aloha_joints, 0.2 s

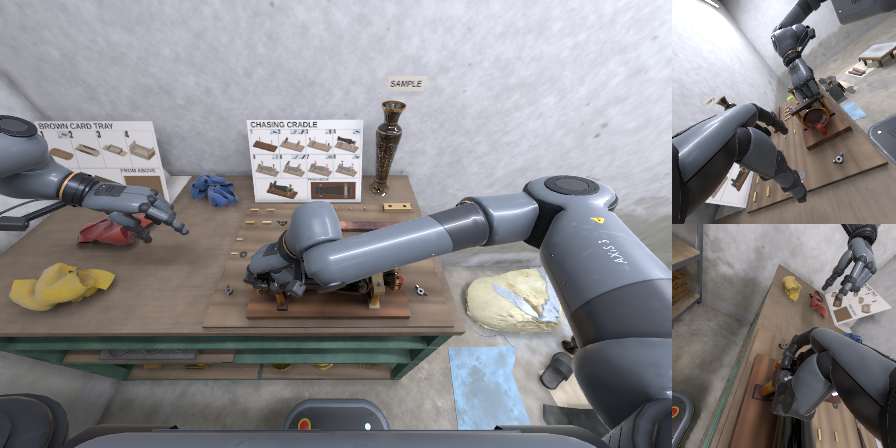R joints 77 41 -84 128 59 -49 38, 366 136 142, -6 0 -100, 26 97 -2, 12, tips 17 26 108, 26 65 109, 6 44 73, -13 40 64. L joints 57 107 -65 97 159 -73 -88, 458 382 222, 3 -26 -97, -16 95 -26, 54, tips 17 4 124, 28 -91 126, 6 -44 75, -13 -40 67. Torso joints 626. Base. Head 0 47. Camera 130 0 600, 68 0 -73, 0 -100 0
[0.998, 1.866, -1.132, 1.698, 2.780, -1.282, -1.539, 0.57, 0.017, 0.004, 0.124, 0.028, -0.091, 0.126, 0.006, -0.044, 0.075, -0.013, -0.040, 0.067, 1.352, 0.707, -1.461, 2.234, 1.037, -0.857, 0.658, 0.12, 0.017, 0.026, 0.108, 0.026, 0.065, 0.109, 0.006, 0.044, 0.073, -0.013, 0.040, 0.064, 0.626, 0.000, 0.000, 0.000, 0.001, 0.821]

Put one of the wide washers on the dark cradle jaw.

[1.000, 1.867, -1.130, 1.697, 2.780, -1.284, -1.537, 0.48, 0.017, -0.002, 0.124, 0.027, -0.083, 0.116, 0.006, -0.044, 0.075, -0.013, -0.040, 0.066, 1.355, 0.710, -1.458, 2.237, 1.043, -0.859, 0.657, 0.18, 0.017, 0.023, 0.108, 0.026, 0.070, 0.109, 0.006, 0.044, 0.074, -0.013, 0.040, 0.066, 0.626, 0.000, 0.000, 0.000, 0.002, 0.821]
